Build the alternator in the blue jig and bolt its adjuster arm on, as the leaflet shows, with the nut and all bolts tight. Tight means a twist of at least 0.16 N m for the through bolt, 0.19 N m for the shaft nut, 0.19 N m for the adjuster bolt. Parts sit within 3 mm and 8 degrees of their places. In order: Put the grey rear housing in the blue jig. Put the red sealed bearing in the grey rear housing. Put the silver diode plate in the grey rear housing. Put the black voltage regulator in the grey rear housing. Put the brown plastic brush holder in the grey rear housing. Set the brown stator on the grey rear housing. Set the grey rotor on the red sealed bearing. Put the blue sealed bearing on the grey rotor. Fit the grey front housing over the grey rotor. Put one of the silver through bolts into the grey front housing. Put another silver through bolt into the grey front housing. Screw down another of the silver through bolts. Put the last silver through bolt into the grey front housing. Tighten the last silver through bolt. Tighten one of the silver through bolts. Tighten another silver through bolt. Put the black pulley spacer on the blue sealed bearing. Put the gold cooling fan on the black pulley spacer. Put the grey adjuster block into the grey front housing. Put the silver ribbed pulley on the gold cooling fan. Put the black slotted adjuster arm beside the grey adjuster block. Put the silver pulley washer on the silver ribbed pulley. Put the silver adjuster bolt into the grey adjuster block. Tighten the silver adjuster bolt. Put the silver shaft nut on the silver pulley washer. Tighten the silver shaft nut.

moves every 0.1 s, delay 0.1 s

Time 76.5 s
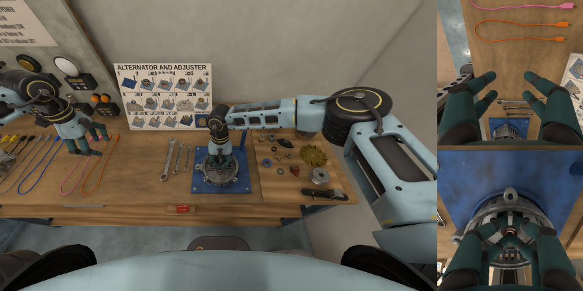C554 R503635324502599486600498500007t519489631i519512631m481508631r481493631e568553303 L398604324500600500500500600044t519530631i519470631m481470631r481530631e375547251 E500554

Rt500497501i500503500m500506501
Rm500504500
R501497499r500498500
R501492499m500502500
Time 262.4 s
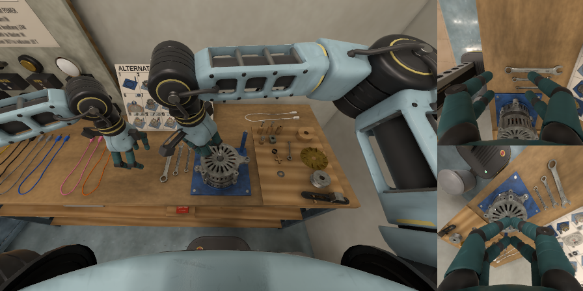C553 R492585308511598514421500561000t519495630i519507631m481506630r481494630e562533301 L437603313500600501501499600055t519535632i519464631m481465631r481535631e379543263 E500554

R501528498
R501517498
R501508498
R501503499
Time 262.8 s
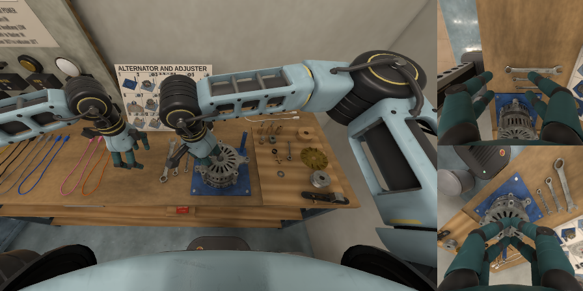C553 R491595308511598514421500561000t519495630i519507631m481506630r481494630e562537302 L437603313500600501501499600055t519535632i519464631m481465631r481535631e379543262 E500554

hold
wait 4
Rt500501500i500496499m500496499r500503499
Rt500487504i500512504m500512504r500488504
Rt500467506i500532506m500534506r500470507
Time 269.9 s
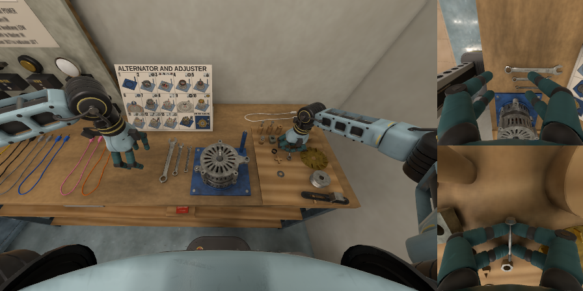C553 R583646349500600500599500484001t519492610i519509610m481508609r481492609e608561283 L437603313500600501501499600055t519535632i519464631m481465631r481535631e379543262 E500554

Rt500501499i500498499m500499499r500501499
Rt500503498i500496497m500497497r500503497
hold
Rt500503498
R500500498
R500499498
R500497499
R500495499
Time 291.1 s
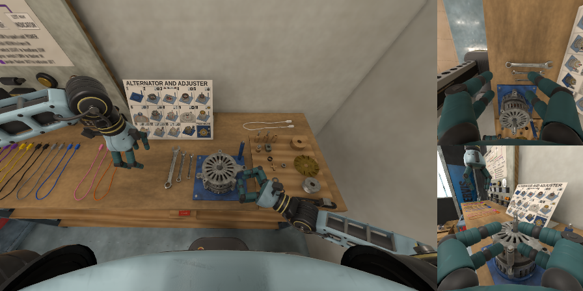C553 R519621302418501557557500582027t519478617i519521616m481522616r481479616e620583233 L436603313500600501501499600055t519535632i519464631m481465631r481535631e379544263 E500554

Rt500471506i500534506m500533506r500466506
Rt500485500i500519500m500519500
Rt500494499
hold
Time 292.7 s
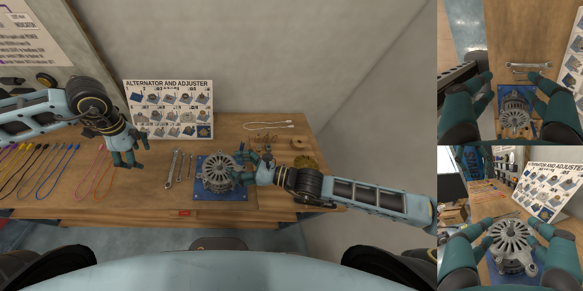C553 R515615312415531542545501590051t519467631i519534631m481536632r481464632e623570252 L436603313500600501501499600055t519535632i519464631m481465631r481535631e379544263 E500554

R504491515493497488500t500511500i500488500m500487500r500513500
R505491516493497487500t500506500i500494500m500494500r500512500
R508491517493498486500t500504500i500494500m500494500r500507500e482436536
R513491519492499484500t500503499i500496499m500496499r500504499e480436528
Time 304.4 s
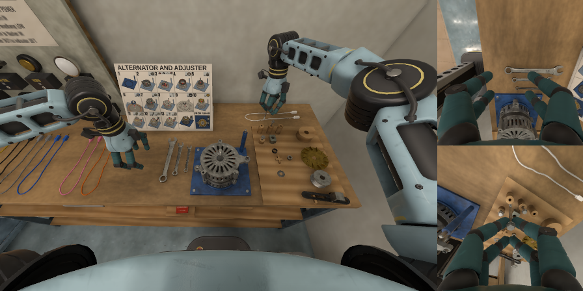C554 R554602367509599486587499550001t519492630i519510630m481504631r481492630e571540302 L437603313500600501501499600055t519535632i519464631m481465631r481535631e379543262 E500554

R500455498
R499449496500498500500
R495454494500494500500e489480497
R492465492500490500500
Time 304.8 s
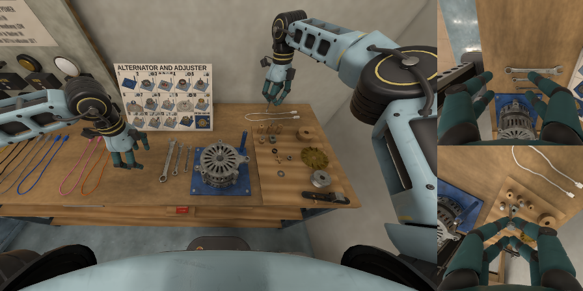C554 R554589367509599486586499551001t519492630i519510630m481504631r481492630e570534301 L437603313500600501501499600055t519535632i519464631m481465631r481535631e379543262 E500554

R486479489499485500500
R481490486499480500500
R477497484500477500500
R476499484500475500500
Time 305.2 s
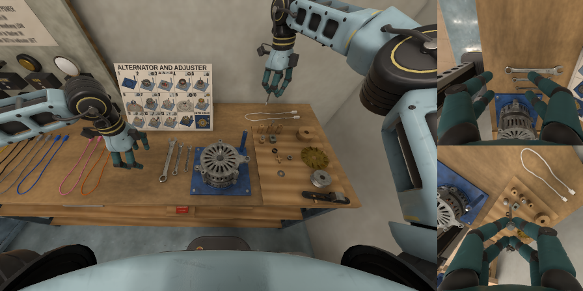C554 R550580365511599487578499563001t519492630i519510630m481504631r481492630e569528299 L437602313500600501501499600055t519535632i519464631m481465631r481535631e379543262 E500554

R476499483500475500500
R476499484500475500500
R476499484500475501500
R476499484500475501500
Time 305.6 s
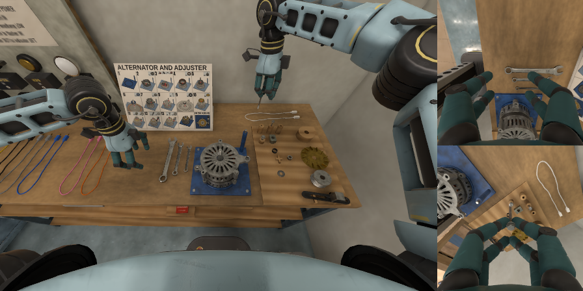C554 R541580360515598492554499584001t519492630i519510630m481504631r481492630e571524297 L437602313500600501501499600055t519535632i519464631m481465631r481535631e379543262 E500554

R477499484499475500500
R476500483499475500500
R476500484500475500500
R476500484500475501500e496494498
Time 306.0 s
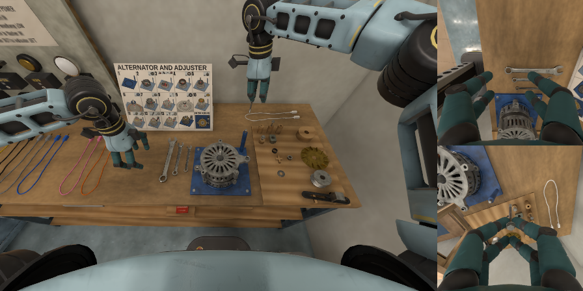C554 R534579355517598495531499595001t519492630i519510630m481504631r481492630e571523297 L437602313500600500501500600055t519535632i519464631m481465631r481535631e379543262 E500554

R476499484500475501500
R477499484500475500500
R477500484500475500500
R477500484500475500500
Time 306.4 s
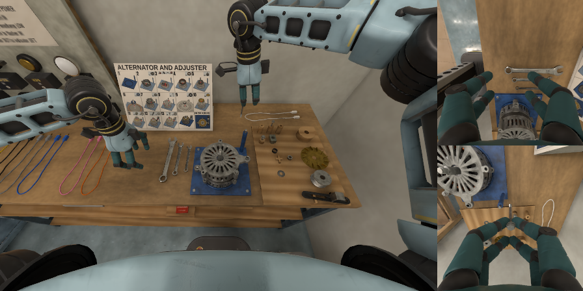C554 R525580351517598501502499600001t519492630i519510630m481504631r481492630e570521296 L437602313500600500501500600055t519535632i519464631m481465631r481535631e379543262 E500554

R476500484500475501500
R476499484500474501500
R477499484500474500500
R477499484499475500500
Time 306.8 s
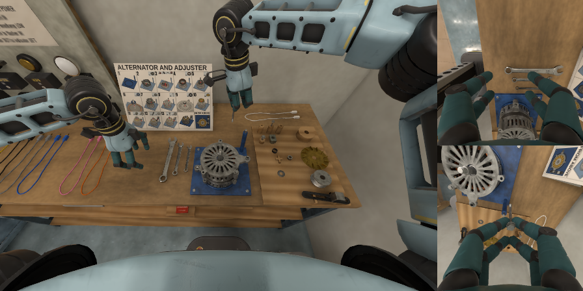C554 R517580346517598506473499596001t519492630i519510630m481504631r481492630e569520296 L437602313500600501501499600055t519535632i519464631m481465631r481535631e379543262 E500554

R478501485499477500500
R480504486500479500500
R485512489500483500500
R490521492500488500500e496506503
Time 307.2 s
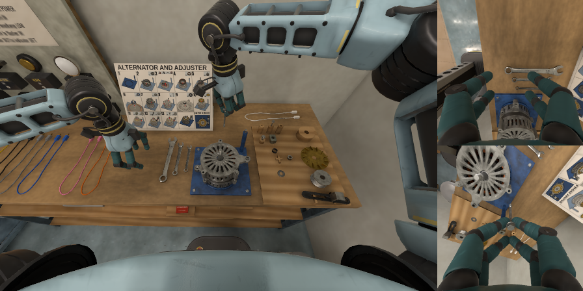C553 R510580342515598510448499586001t519492630i519510630m481504631r481492630e567520296 L437602313500600501501499600055t519535632i519464631m481465631r481535631e379543262 E500554

R495530495t500503499i500492496e497510505
R498535498500497501500e498512506
R500531499
R501524499
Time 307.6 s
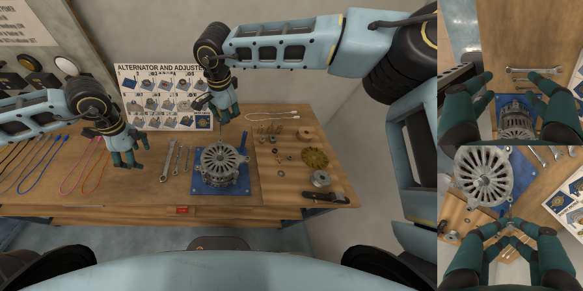C553 R507589340514598511440499580001t519492631i519509630m481504631r481492630e566523298 L437603313500600501501499600055t519535632i519464631m481465631r481535631e379543262 E500554

hold
R501506498
hold
hold
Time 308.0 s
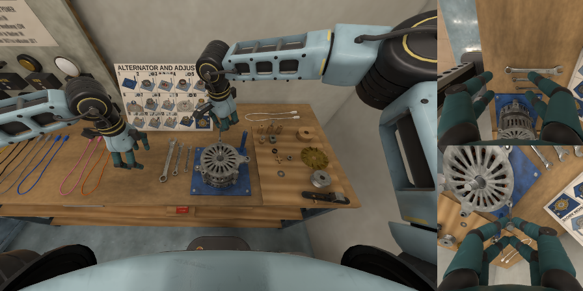C554 R506595340513598511439499579001t519492631i519509630m481504631r481492630e566525299 L437603313500600501501499600055t519535632i519464631m481465631r481535631e379543262 E500554

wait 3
R502499499
hold
Ri500493497
hold
hold
R501500499500500499500
R500501499500500497500
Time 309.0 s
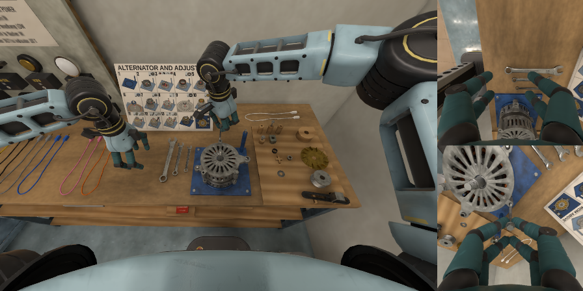C554 R507595340513598511439499580001t519492631i519509630m481504631r481492630e566525299 L437603313500600501501499600055t519535632i519464631m481465631r481535631e379543262 E500554

R500501499500500496500
R500501499500500496500
hold
hold
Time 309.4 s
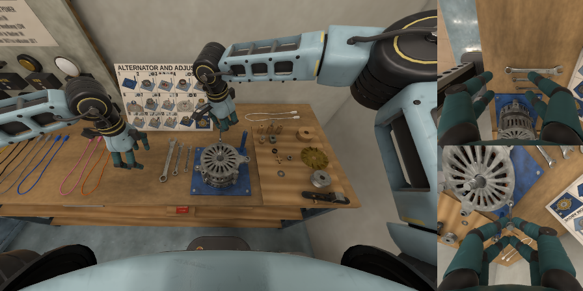C554 R507596340517598511439502580001t519492631i519509630m481504631r481492630e564525299 L437603313500600501501499600055t519535632i519464631m481465631r481535631e379543262 E500554

hold
R501500499
R501501499
R501502499
R502502498
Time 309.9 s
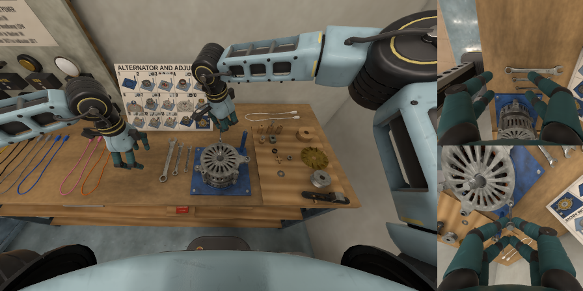C554 R506596340518598511439502580001t519492631i519509630m481504631r481492630e563525299 L437603313500600501501499600055t519535632i519464631m481465631r481535631e379543262 E500554

R502502498
R502503499
R501504499
R501504499t500505498i500494498
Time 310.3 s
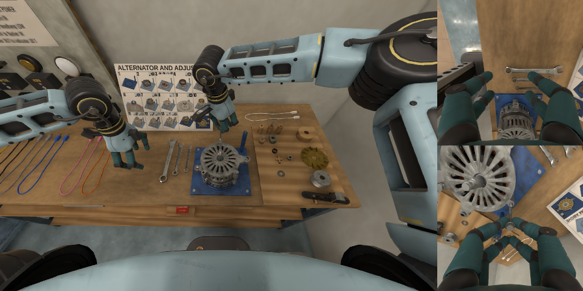C553 R507597340518598511439502580001t519492631i519509630m481504631r481492630e563526299 L437603313500600501501499600055t519535632i519464631m481465631r481535631e379543262 E500554

R501504499
hold
hold
hold
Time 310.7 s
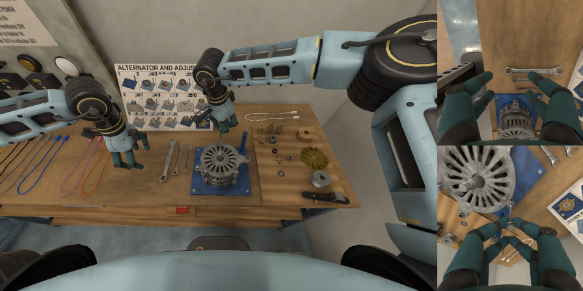C554 R507598340518598511439502580001t519492630i519510630m481504631r481492630e563527299 L437603313500600501501499600055t519535632i519464631m481465631r481535631e379543262 E500554

hold
R501503499
R501506499
R501512499
R501518498
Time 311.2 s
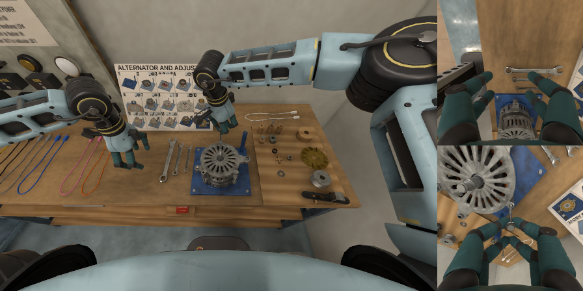C553 R507600340518598511439502580001t519492630i519510630m481504631r481492630e563527299 L437603313500600501501499600055t519535632i519464631m481465631r481535631e379543262 E500554

R501522498
R501522499
R501518499
R501513499
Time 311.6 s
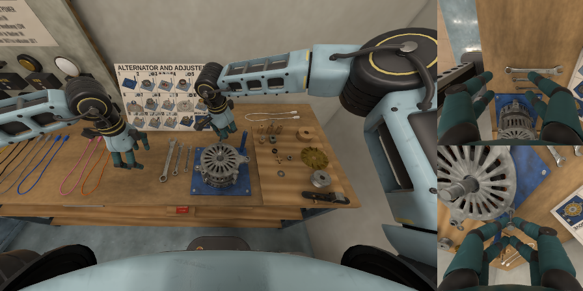C554 R507607340518598511439502580001t519492630i519510630m481504631r481492630e562530300 L437603313500600501501499600055t519535632i519464631m481465631r481535631e379543262 E500554

R501510499
R501508499
R501505499
R501503499
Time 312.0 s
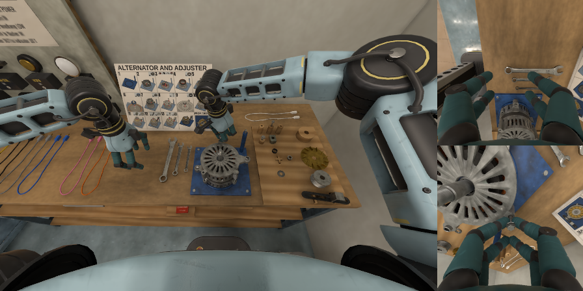C554 R507610340518598511439502580001t519492630i519510630m481504631r481492630e562532301 L437603313500600501501499600055t519535632i519464631m481465631r481535631e379543262 E500554

hold
R502501499
hold
hold
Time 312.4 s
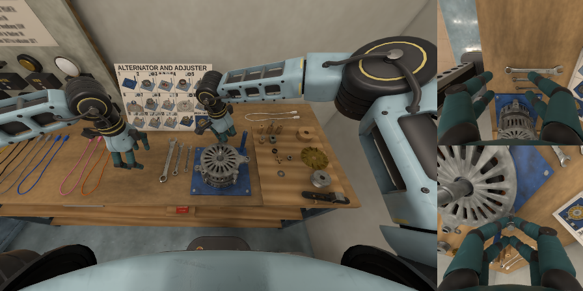C553 R507611340518598511439502580001t519492630i519510630m481504631r481492630e562533301 L437603313500600501501499600055t519535632i519464631m481465631r481535631e379543262 E500554

hold
Rt500502499i500496498m500496498r500504498
Rt500499500i500499500m500499500r500499500
Rt500498500i500502500m500502500r500498500
Rt500496500i500504500m500505500r500496500
Rt500493500i500508500m500511500r500494500
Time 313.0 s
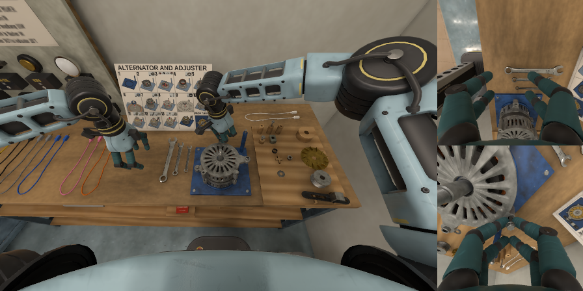C553 R507611340518598511439502580004t519491631i519511631m481506631r481490631e562533301 L437603313500600501501499600055t519535632i519464631m481465631r481535631e379543262 E500554

Rt500491500r500494500
Rt500491501
Rt500493501i500502500m500504500
Ri500499500
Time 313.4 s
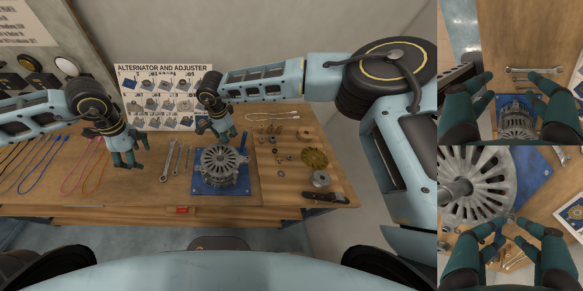C553 R507611340518598511439502580020t518482631i519518631m481515631r481485631e562533301 L437603313500600501501499600055t519535632i519464631m481465631r481535631e379543262 E500554

hold
R501499498500500502500t500499500r500499500
R500499498500500503500t500500501
R500498498500500504500t500501500
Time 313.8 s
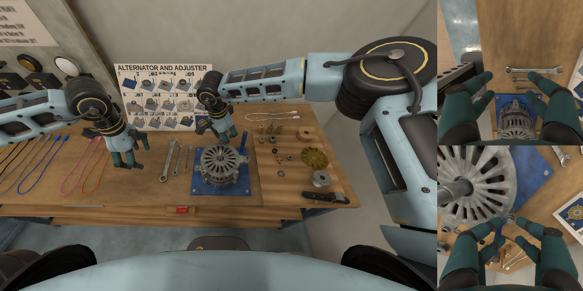C554 R507611340517598511439502580021t518480631i519517631m481516631r481484631e562533301 L437603313500600501501499600055t519535632i519464631m481465631r481535631e379543262 E500554

hold
Rt500502500
Rt500503500
hold
hold
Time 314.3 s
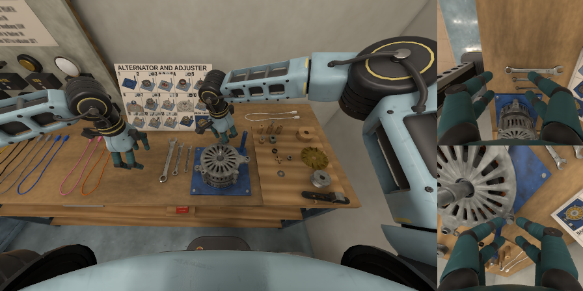C553 R506611340514598511439500580018t518483631i519517631m481517631r481483631e564533301 L437603313500600501501499600055t519535632i519464631m481465631r481535631e379543262 E500554

Rt500505500i500496500m500495500r500504500
Rt500505500
R501500499t500505500m500495500r500504500
Rt500505500i500496500m500495500r500504500
Rt500501500i500496501m500495500r500504501
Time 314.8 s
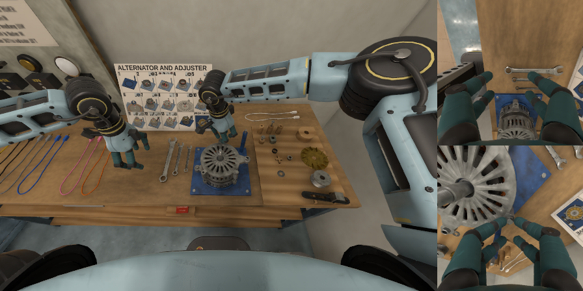C553 R506611340514598511439500580010t518488631i519514631m481512631r481487631e564533301 L437603313500600501501499600055t519535632i519464631m481465631r481535631e379543262 E500554

Rm500495500r500504500
Ri500501500m500495500r500505500
Rm500496500r500505500
R501500499500501500500r500505500
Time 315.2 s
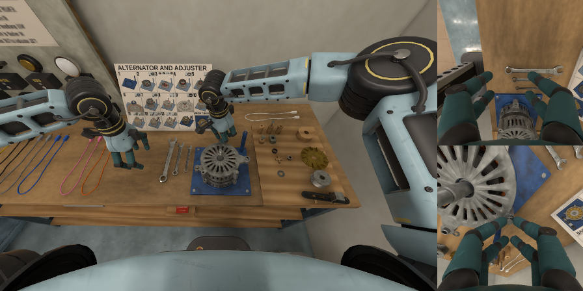C553 R506611340514598511439500580008t518488632i519512632m481507631r481491631e564533301 L437603313500600501501499600055t519535632i519464631m481465631r481535631e379543262 E500554

R502500498500507500500t500505498i500491497m500494497r500505497
R503500497500517500500t500509496i500485495m500488494r500510494
R504500496500535500500t500512495i500481492m500484491r500515491e493500500
R504500493500551500500r500514492e491500500
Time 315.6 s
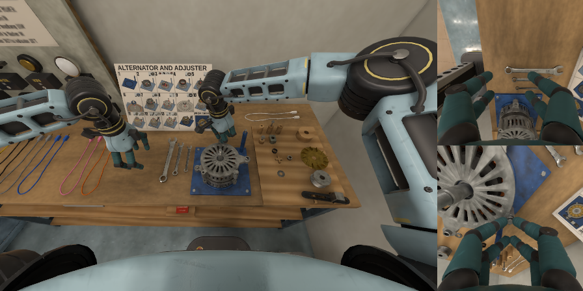C553 R507611340515598510445500584006t518489631i519511631m481505631r481493631e563533301 L437603313500600501501499600055t519535632i519464631m481465631r481535631e379543262 E500554

R504500491500564500500e489499500
R502500490500570500500
R500500489500573500500
R499500489500574500500
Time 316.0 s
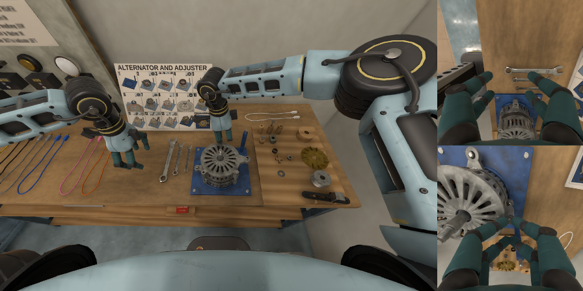C554 R507611337517598497517500599004t518490631i519510631m481505630r481494630e561532301 L437603313500600501501499600055t519535632i519464631m481465631r481535631e379543262 E500554

R497500490500575500500
R495500491500575500500e501498500
R493500492500575500500e502496499
R492500494500575500500e502494499
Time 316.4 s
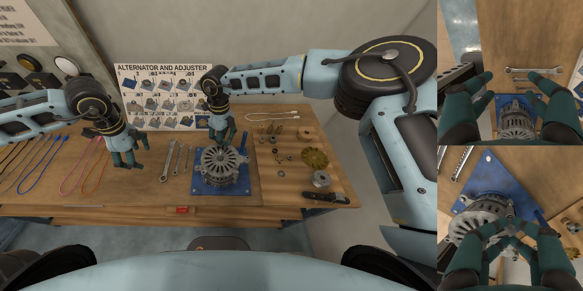C554 R506611334510599486579500561004t518490631i519510631m481505630r481494630e561532301 L437603313500600501501499600055t519535632i519464631m481465631r481535631e379543262 E500554

R491500496499575500500
R490500499499575500500
R490500501499575500500
R491500503500575500500e502485495
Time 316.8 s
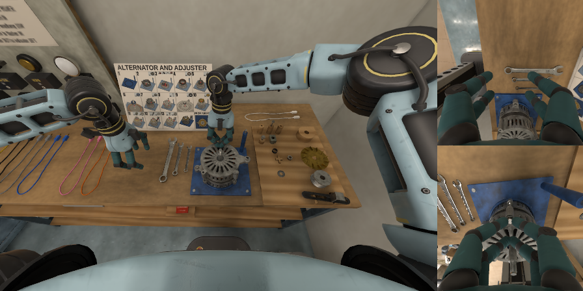C554 R502611333497598483598500480004t518490631i519510631m481505630r481494630e563529300 L437603313500600501501499600055t519535632i519464631m481465631r481535631e379543262 E500554

R492500505500575500500e499481493
R494500507500575500500e500484494
R496501508500575501500e503490496
R498501509500575501500e503493497
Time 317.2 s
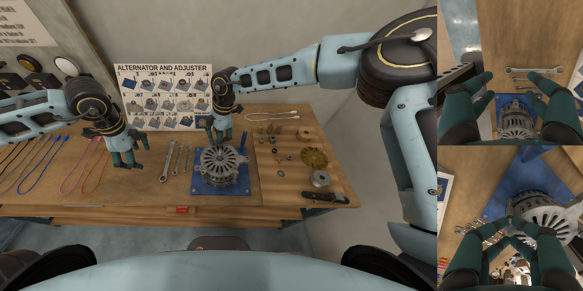C553 R499611336485599491549500413004t518490631i519510631m481505630r481494630e563524298 L436603313500600501501499600055t519535632i519464631m481465631r481535631e379543262 E500554

R500501509500575501500t500507497i500487494m500489494r500511495e501494497
R503502510500575501500t500503499i500493497m500494497r500506497e497494497
R505503509500574500500t500502499m500493496r500507497e497498499
R507503508500574500500t500503499i500494498m500491496r500508496e494498499
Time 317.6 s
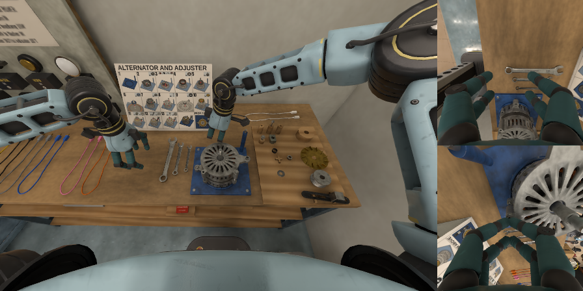C553 R499610340484599506466500406000t518493629i519505629m481505630r481493630e564521297 L437603313500600501501499600055t519535632i519464631m481465631r481535631e379543263 E500554

R508503505500572500500t500504499i500493498m500490495r500510496e494498499
R509503503501569501500t501505498i500492497m500488494r500511495e487495498
R508503501501556500500t501506498i500490496m500487494r500512494e486494497
R507503500501540500500t501507497i500489495m500486493r500513493e486494497
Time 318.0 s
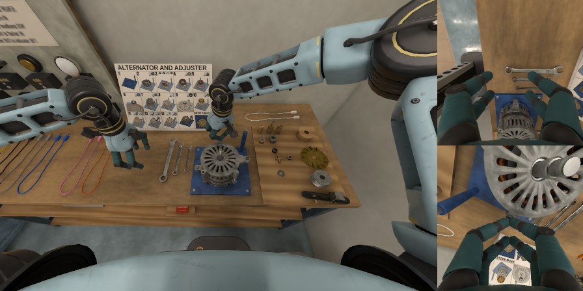C553 R501610342493599515408500461000t518493629i519505629m481505630r481493630e561519296 L437603313500600501501499600055t519535632i519464631m481465631r481535631e379543263 E500554

R505503499501523500500
Rr500514493
hold
R501503499500501500500
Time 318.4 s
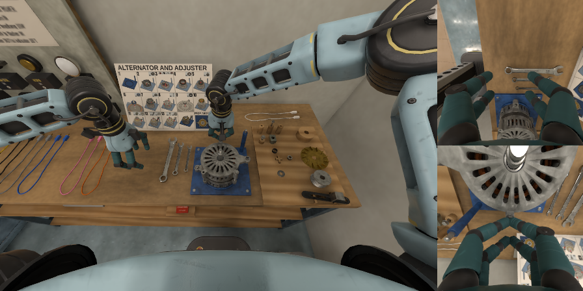C553 R503610342499599517400500496000t518493629i519505629m481505630r481494630e558517295 L437603313500600501501499600055t519535632i519464631m481465631r481535631e379543262 E500554

hold
hold
hold
Rt500505498i500491496m500488494r500512494
Rt501500500i500498499m500497497r500504498
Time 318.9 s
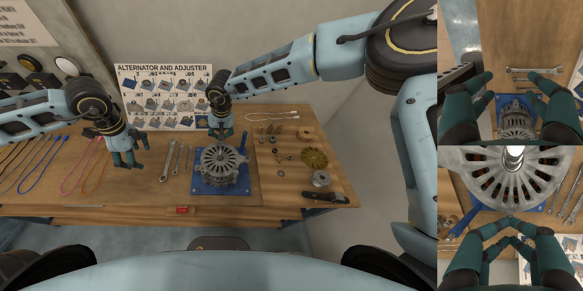C553 R503610342499599517400500498000t518493629i519505629m481505630r481494630e558517295 L437603313500600501501499600055t519535632i519464631m481465631r481535631e379543263 E500554

Rt500494501i500507501m500507500r500495500
Rt500492502i500510502m500510501r500491501
Rt500491502r500492501
Rt500491503i500508502
R501500499501495500500t500494502i500503501
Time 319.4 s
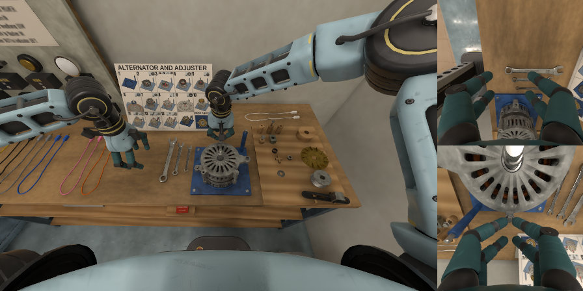C553 R503611342500599517400500498009t518487630i519512630m481512631r481487631e558517295 L437603313500600501501499600055t519535632i519464631m481465631r481535631e379543262 E500554

R500498499501488500500t500499500
R498497498500475500500t500502500
R495498498500459500500
R493499497500444501500t500502500
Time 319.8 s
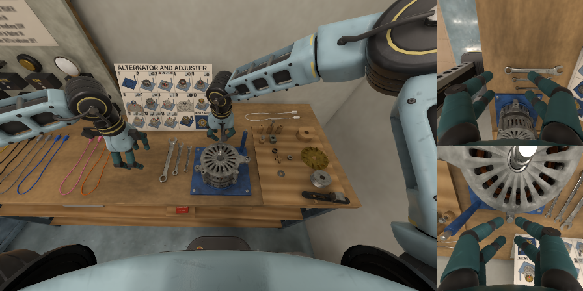C553 R503611342498599517401500485016t518483631i519515631m481515631r481485631e559518296 L437603313500600501501499600055t519535632i519464631m481465631r481535631e379543262 E500554

R493500495500434501500
R494499493500429501500
R496499491501426501500
R497499490501425501500
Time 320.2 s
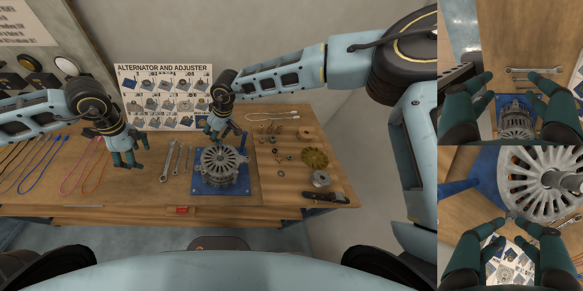C554 R500610341487599511433500426014t518485631i519515631m481515631r481485631e566524298 L437603313500600501501499600055t519535632i519464631m481465631r481535631e379543262 E500554

R499500488501425501500
R501500488500425500500
R503500489500425500500
R505500489500425501500e494517505
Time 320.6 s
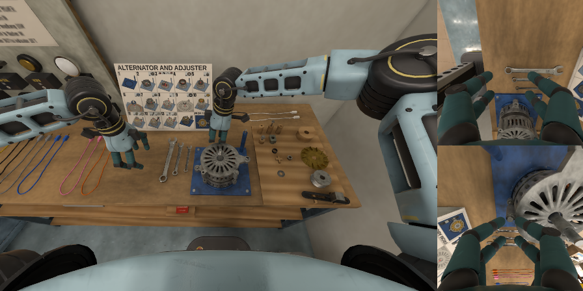C554 R499610337483599498511500401014t518485631i519515631m481515631r481485631e571532300 L437603313500600501501499600055t519535632i519464631m481465631r481535631e379543262 E500554

R507500490500425501500
R509500492500425501500
R511499494500425500500
R511500496500425500500
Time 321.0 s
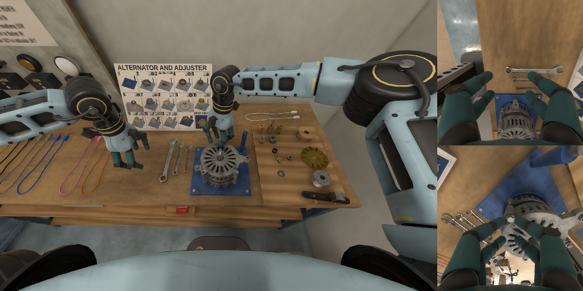C554 R501610334490598486582500443014t518485631i519515631m481515631r481485631e569537302 L437603313500600501501499600055t519535632i519464631m481465631r481535631e379543262 E500554

R512500498500425500500
R511500500500425500500
R511499502500425500500e490501501
R510499505500425500500e492498500
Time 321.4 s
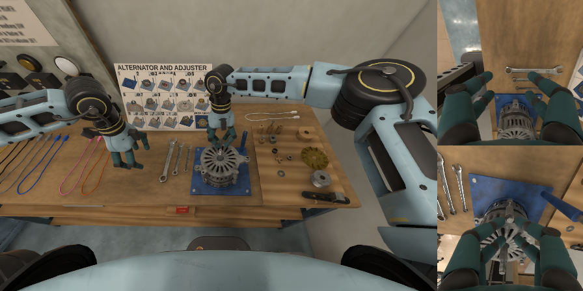C554 R504610333504598483597500525014t518485631i519515631m481515631r481485631e566540302 L437603313500600501501499600055t519535632i519464631m481465631r481535631e379543262 E500554

R509499507500425500500
R506500508500425500500
R504500508500425500500
R502500508500426500500
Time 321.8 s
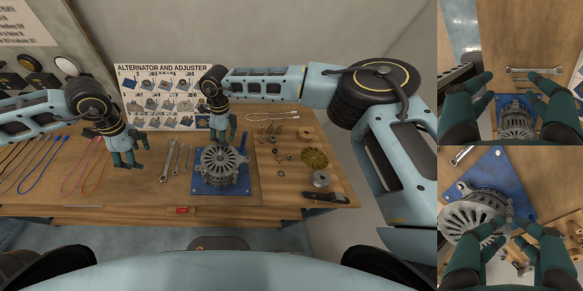C554 R507610336515598492545500590014t518485631i519515631m481515631r481485631e564540303 L437603313500600501501499600055t519535632i519464631m481465631r481535631e379543262 E500554

R500500508500429500500
R499500507500439500500
R498501505500454500500
R499501503500470500500
